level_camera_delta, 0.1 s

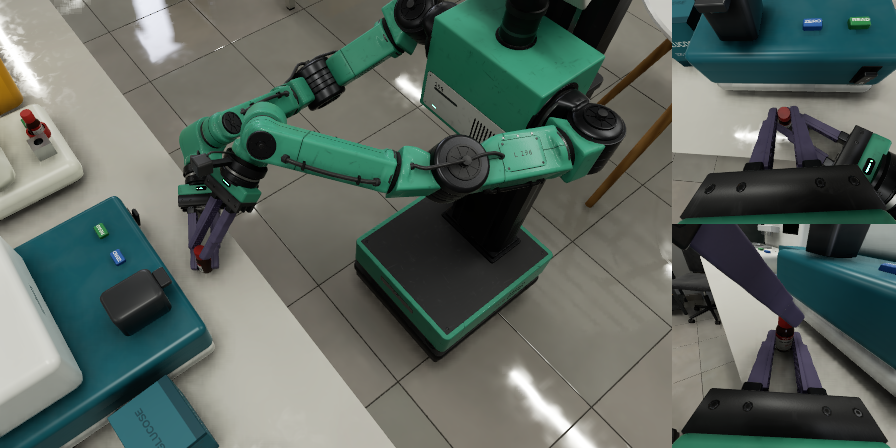R -224 825 442, 8 29 -95, -100 0 -9, 23. L -220 777 446, -50 71 -49, -70 0 71, 19. Camera 843, 0 85 53, 100 0 0

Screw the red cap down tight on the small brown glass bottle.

R500500500500500500477 L500501500501503500496
